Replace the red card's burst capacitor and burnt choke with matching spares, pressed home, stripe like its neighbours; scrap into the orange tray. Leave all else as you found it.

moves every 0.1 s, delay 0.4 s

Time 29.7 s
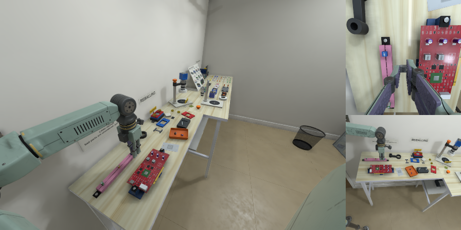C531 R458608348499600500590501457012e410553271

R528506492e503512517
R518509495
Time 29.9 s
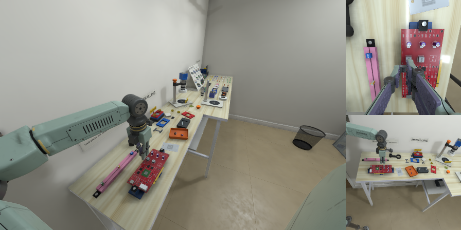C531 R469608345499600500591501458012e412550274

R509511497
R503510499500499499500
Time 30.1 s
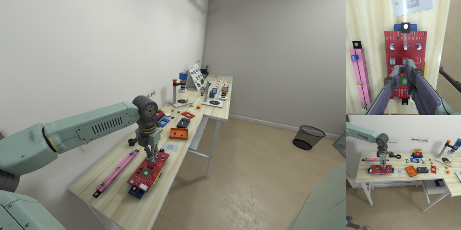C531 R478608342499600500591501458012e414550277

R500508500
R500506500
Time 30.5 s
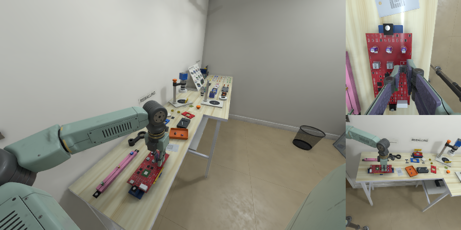C531 R485612340500600500591500458012e415554283

hold
R500501500500500501500
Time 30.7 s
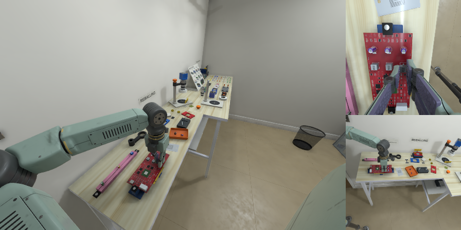C531 R485614340500600500591500459012e415555283

R500502500
R500503500
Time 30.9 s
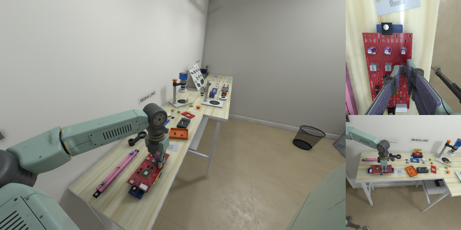C531 R485614340500600500591500458012e415555283

R500502500499500500500
R500501500
R500501500
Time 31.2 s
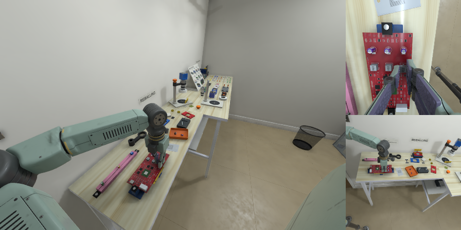C531 R485615340500600500591500458012e415555283

hold
hold
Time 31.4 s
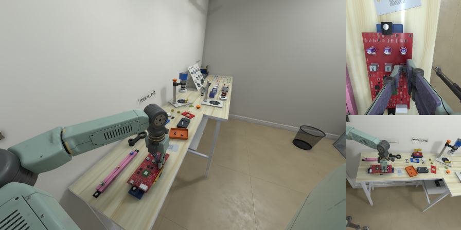C531 R485615340499600500591501458012e415555283

hold
R500502500
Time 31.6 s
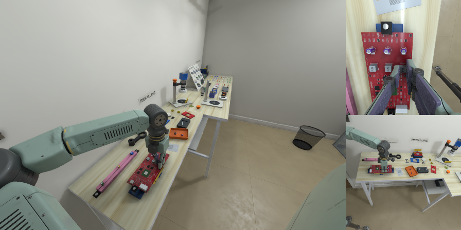C531 R485616340499600499591500459012e415555284

R500503500501500499500
R500504500
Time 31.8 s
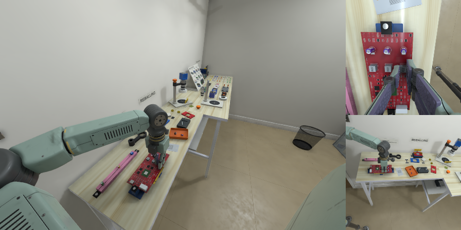C531 R485616340499600499591500458012e415555284

R500506500
hold
R500506501
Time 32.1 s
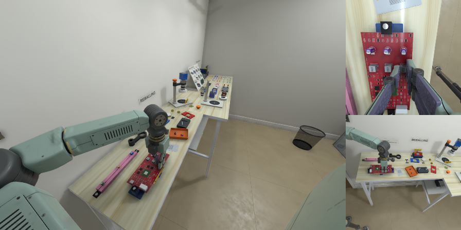C531 R485616340499600499591500458012e415555284

R500506501
hold
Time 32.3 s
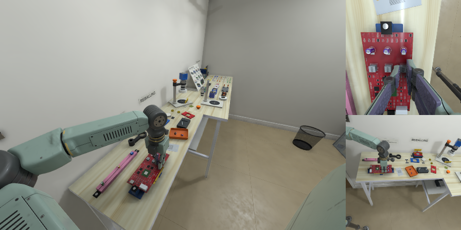C531 R485616340500600500591500458012e415556283

hold
R500503501
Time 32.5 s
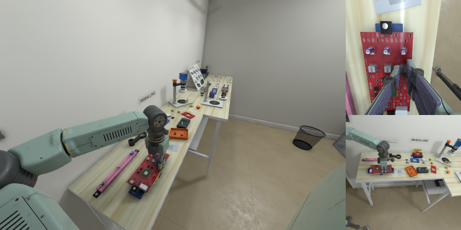C531 R485616340500600500591500458012e415556283

R500501501
R500499501
hold
R500498501
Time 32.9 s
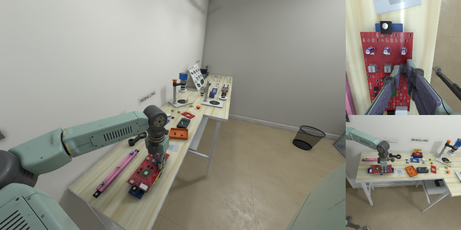C531 R485616340500600500591500458012e415556284

hold
hold
R500500500500500500500
